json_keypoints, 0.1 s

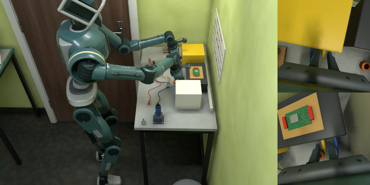R 593 31 48, 37 7 -93, -19 -97 -15, 24. L 619 242 49, 34 -3 -94, -21 -98 -5, 24. Base. Camera 204 -1385 1376, 5 72 -70, 99 -13 -6
{"right": {"points": [548.7, 22.3, 159.8, 596.7, 52.4, 51.8, 588.4, 9.8, 45.1]}, "left": {"points": [578.6, 245.9, 162.0, 614.8, 221.0, 48.2, 624.0, 263.7, 50.2]}, "base": [0.0, 0.0, 0.000]}

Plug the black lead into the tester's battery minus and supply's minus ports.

{"right": {"points": [543.4, 22.2, 171.8, 591.6, 52.1, 63.8, 583.1, 9.5, 57.1]}, "left": {"points": [577.0, 245.1, 166.5, 613.9, 221.2, 52.7, 622.0, 264.0, 54.7]}}
